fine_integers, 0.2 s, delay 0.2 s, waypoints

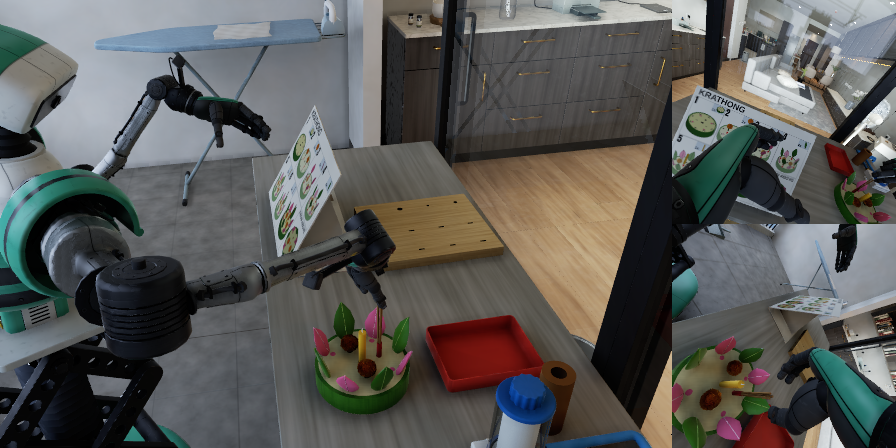R 423 -475 200, 31 -17 -93, 34 94 -5, 40, tips 15 19 125, 23 73 126, 6 75 126, -10 41 61, -22 40 55. L 503 8 325, -12 -85 -51, -99 13 2, 96, tips 15 12 123, 21 -106 124, 4 -106 125, -13 -107 122, -28 -104 102. Base. Camera -167 -1032 867, 56 62 -54, 73 -68 -3
42285,-47461,20025,4746,27511,-1588,4034,1543,1895,12461,2333,7347,12572,616,7510,12563,-998,4098,6098,-2172,4024,5496,50269,805,32470,14811,-16624,8178,9600,1504,1197,12309,2111,-10564,12424,398,-10618,12530,-1256,-10691,12154,-2811,-10439,10221,0,0,0

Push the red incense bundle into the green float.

37034,-43908,27108,8671,26776,-2179,7327,1543,195,12461,2333,9047,12572,616,9111,12563,-991,4083,6540,-2116,3866,5890,50193,852,32557,14812,-16623,8194,9600,1502,1195,12309,2112,-10563,12425,398,-10616,12531,-1257,-10692,12153,-2812,-10438,10222,-24,23,-14
